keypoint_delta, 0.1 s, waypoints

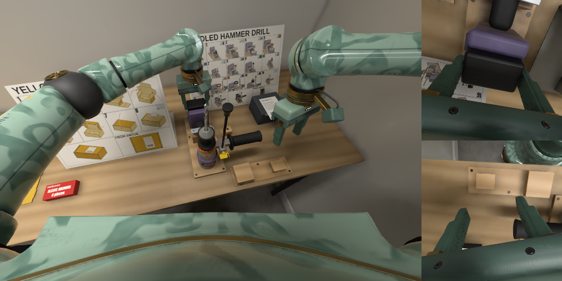R 216 363 233, 11 97 -20, -88 0 -48, 65. L -56 435 423, 1 100 -3, -97 1 -23, 72. Base. Camera 554, 0 86 51, 100 0 0

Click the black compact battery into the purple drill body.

R500500499499500501499500501 L500499501510500499490500495 B500500500
